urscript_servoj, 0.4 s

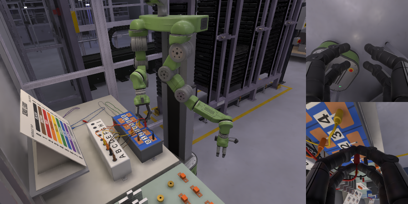R joints -49 -15 60 79 48 -123 -56, 377 180 982, 21 37 -91, -87 50 0, 0, tips 18 -5 146, 18 6 146, -18 7 146, -18 -10 146. L joints 105 -33 62 41 156 83 -101, 4 490 669, 0 1 -100, 89 47 0, 24, tips 18 20 146, 18 -20 147, -18 -20 147, -18 20 147. Torso joints 740. Base. Camera 896 886 1586, -56 -67 -49, -74 67 -6
servoj([-0.8594, -0.2591, 1.0456, 1.3753, 0.8314, -2.1513, -0.9841]) # right
rq_move(255) # right
set_thumb([0.018, -0.005, 0.146]) # right
set_index([0.018, 0.006, 0.146]) # right
set_middle([-0.018, 0.007, 0.146]) # right
set_ring([-0.018, -0.010, 0.146]) # right
servoj([1.8297, -0.5686, 1.0845, 0.7189, 2.7243, 1.4551, -1.7656]) # left
rq_move(207) # left
set_thumb([0.018, 0.020, 0.146]) # left
set_index([0.018, -0.020, 0.147]) # left
set_middle([-0.018, -0.020, 0.147]) # left
set_ring([-0.018, 0.020, 0.147]) # left
set_torso([0.740])
set_base([0.000, 0.000, 0.0000])

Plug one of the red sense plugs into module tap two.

servoj([-0.8550, -0.2660, 0.9939, 1.3887, 0.7940, -2.0783, -1.0357]) # right
set_thumb([0.018, 0.003, 0.141]) # right
set_index([0.018, -0.008, 0.139]) # right
set_middle([-0.018, -0.007, 0.139]) # right
set_ring([-0.018, 0.005, 0.139]) # right
rq_move(208) # left
set_ring([-0.018, 0.019, 0.147]) # left
